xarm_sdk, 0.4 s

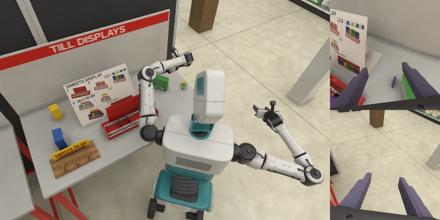R 478 -380 1028, 82 5 -57, 6 -100 0, 64. L 571 333 1097, 11 76 -64, 99 -14 0, 79. Base. Camera -530 82 2108, 61 10 -79, 22 -97 5
right.set_servo_cartesian([477.8, -379.7, 1028.5, 179.7, -55.0, 3.8])
right.set_gripper_position(422)
left.set_servo_cartesian([571.0, 333.3, 1097.5, -179.9, -50.3, 81.7])
left.set_gripper_position(526)
base.move(0.0, 0.0, 0.0)

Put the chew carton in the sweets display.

right.set_servo_cartesian([478.1, -379.5, 1028.5, 179.7, -55.0, 3.9])
left.set_servo_cartesian([627.1, 301.6, 1022.5, -180.0, -50.2, 81.6])
base.move(0.1, 0.1, 0.0)
